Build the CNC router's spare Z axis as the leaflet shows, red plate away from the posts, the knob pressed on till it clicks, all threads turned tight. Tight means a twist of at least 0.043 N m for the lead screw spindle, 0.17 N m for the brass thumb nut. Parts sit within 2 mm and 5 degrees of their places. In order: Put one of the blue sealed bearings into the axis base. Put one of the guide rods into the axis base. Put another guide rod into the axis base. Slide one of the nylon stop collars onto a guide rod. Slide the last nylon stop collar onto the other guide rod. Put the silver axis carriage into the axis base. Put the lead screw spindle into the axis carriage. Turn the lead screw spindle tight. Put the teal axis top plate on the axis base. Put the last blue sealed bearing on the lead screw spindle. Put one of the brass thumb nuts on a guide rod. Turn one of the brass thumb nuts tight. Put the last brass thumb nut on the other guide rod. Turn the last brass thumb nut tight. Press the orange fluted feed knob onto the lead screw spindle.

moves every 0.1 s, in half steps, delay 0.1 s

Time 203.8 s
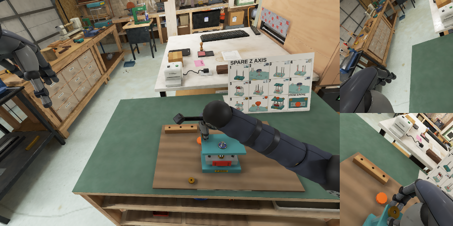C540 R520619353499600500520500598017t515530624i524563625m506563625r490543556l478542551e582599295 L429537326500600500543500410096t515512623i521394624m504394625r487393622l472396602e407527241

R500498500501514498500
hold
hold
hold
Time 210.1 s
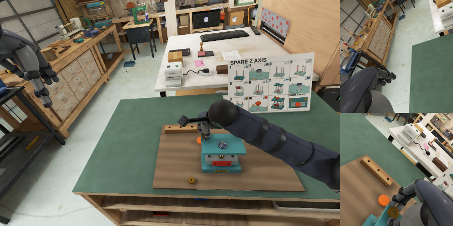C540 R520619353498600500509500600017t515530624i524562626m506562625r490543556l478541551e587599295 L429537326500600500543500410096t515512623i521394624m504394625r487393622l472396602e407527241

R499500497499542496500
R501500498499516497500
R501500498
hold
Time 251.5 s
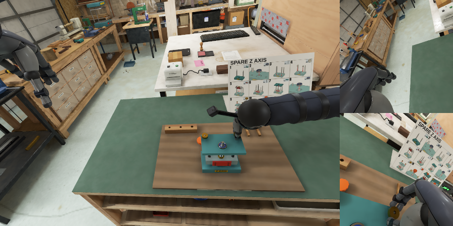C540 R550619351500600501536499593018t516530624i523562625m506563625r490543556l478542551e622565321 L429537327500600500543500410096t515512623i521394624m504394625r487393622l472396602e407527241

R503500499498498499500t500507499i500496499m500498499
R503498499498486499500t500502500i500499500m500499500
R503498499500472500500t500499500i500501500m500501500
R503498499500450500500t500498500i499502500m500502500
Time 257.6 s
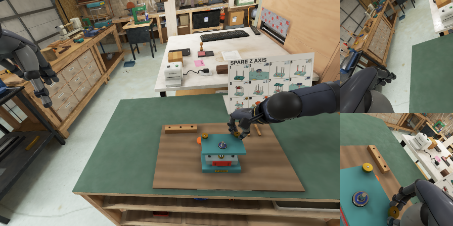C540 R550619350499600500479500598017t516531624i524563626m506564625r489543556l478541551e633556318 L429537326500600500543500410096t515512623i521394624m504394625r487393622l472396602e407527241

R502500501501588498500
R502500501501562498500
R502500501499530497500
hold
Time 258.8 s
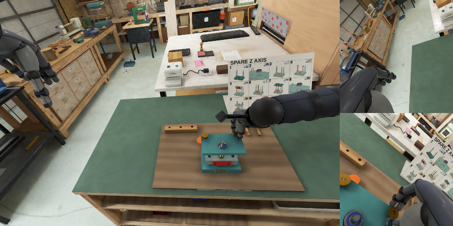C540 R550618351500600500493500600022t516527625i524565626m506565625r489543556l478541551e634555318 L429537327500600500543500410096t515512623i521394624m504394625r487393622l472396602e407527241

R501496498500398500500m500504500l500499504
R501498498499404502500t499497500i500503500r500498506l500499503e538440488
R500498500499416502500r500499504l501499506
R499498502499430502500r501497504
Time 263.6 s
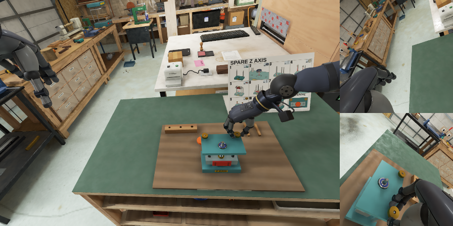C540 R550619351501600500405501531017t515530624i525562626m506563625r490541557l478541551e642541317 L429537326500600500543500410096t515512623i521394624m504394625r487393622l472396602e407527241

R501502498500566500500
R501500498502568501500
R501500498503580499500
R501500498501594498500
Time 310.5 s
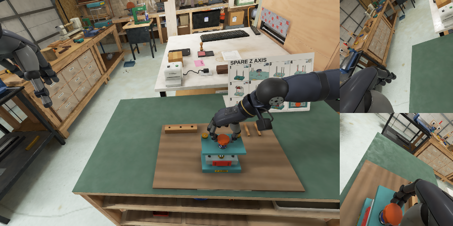C540 R534613342500600500406500535035t515519624i524569625m506569625r490542556l478542551e634552319 L429537326500600500543500410096t515512623i521394624m504394625r487393622l472396602e407527241

hold
hold
hold
R501504498t502528493r499501500
R501510498t503529492i498486496
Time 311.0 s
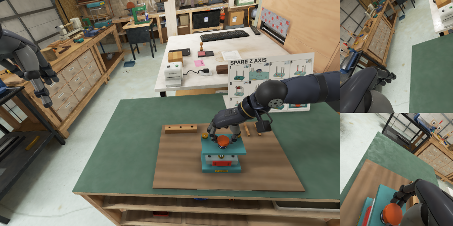C540 R534614342500600500406500535035t515519624i524569625m506569625r490542556l478542551e634553319 L429537326500600500543500410096t515512623i521394624m504394625r487393622l472396602e407527241

R500512500
R500516500
R500520500
R502522501
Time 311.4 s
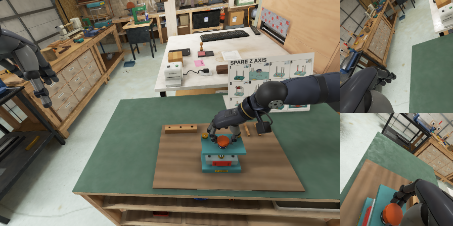C540 R533615342499600500406499535035t515518624i524569625m506569625r489543556l478542551e634553319 L430537326500600500543500410096t515512623i521394624m504394625r487393622l472396602e407527241

R502524501
R502524501
hold
hold
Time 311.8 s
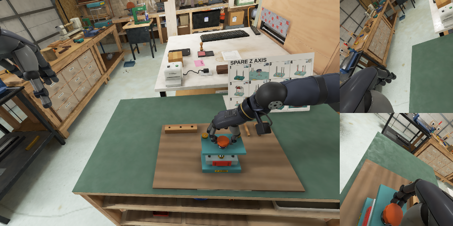C540 R533615342499600501406499535035t515518624i524568625m506569624r489543556l478542551e634553319 L430537326500600500543500410096t515512623i521394624m504394625r487393622l472396602e407527241

R502516501
R502510501
R502504501
R502498501
R502498501
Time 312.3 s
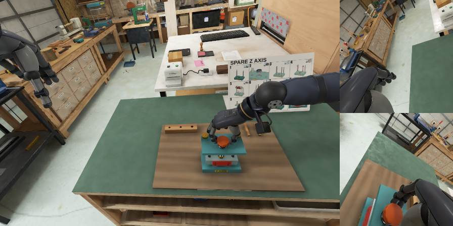C540 R533615342500600500406500535035t515518624i524568625m506569625r489543556l478542551e634553319 L429537326500600500543500410096t515512623i521394624m504394625r487393622l472396602e407527241

hold
hold
R501498498t501515498i499493499m500493498
R500494500t500499500i500499500m500499500
R500486500t500498500i500501500m500501500
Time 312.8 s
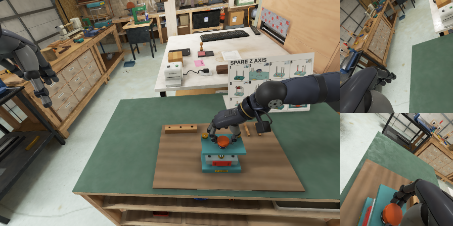C540 R533615342500600500406500535036t515518624i524569625m506569625r489543556l478542551e634553319 L429537326500600500543500410096t515512623i521394624m504394625r487393622l472396602e407527241

R501474498t500498500i500502500m500503500
R500454494t500497500i500504500m500504500
R500440487t500494500i500509500m500509500r500499502l500499501
R498434470t500487500i500517500m500516500r500498505l501497503
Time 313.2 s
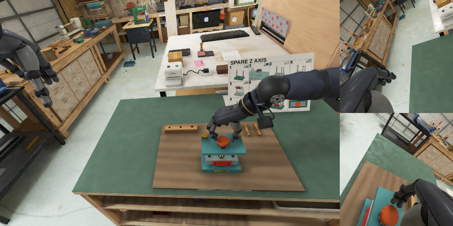C540 R533607341499600500406500535043t515515624i524572625m506573625r489543556l478542551e635550320 L430537326500600500543500410096t515512623i521394624m504394625r487393622l472396602e407527241

R497436454t500481500i500523500m500522500r500499504l500499504e507474504
R495446454t500477498i500525499m500526500r501497504l501499503
R496462463t500484498r501498504l501499505
R499482478i499509498m500510499
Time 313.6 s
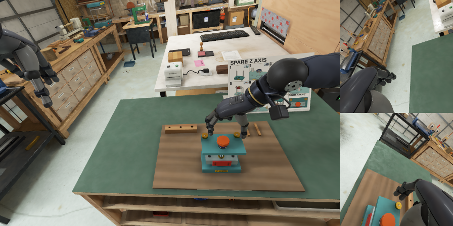C540 R533595332500600500406500535093t515492624i524601625m506600626r490540561l478540555e636546320 L429537326500600500543500410096t515512623i521394624m504394625r487393622l472396602e407527241

Rr500500502l500500504
Rr500500502
Ri500501500l500500501
Rr500501501
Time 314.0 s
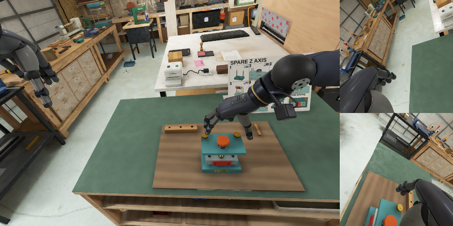C540 R533593331500600500406500535096t515487623i523606624m507606625r491539565l478539559e636546320 L429537327500600500543500410096t515512623i521394624m504394625r487393622l472396602e407527241

hold
hold
Rr500500501
hold
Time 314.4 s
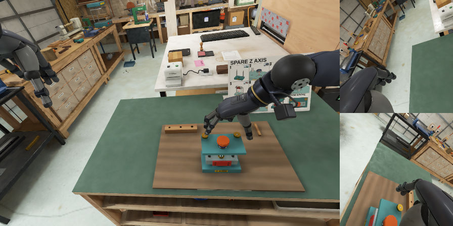C540 R533594331500600500406500535096t515487623i524606624m507606625r491540565l479539560e636546320 L429537326500600500543500410096t515512623i521394624m504394625r487393622l472396602e407527241

hold
hold
hold
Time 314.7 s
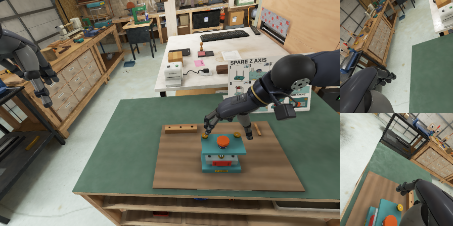C540 R533594331500600500406500535096t515487623i524606624m507606625r491540566l479539560e636546320 L429537326500600500543500410096t515512623i521394624m504394625r487393622l472396602e407527241

hold
hold
hold
hold
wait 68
done
